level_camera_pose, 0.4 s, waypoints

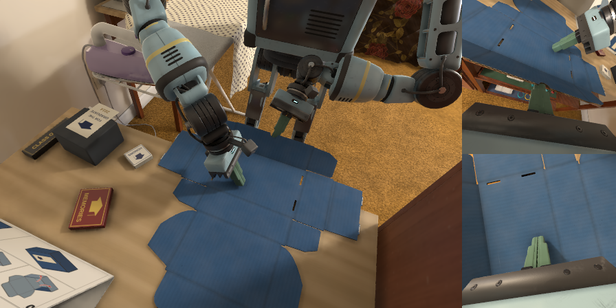R 46 545 354, 40 90 -17, -37 -1 -93, 0. L 152 528 496, -43 60 -68, -90 -26 35, 0. Base. Camera 565, 3 78 63, 100 -4 0
R512636339540590483463499407000 L538632374457560432410474535000 B500500500

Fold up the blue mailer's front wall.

R512639340540591485463500407005 L533627362458572444410474535000
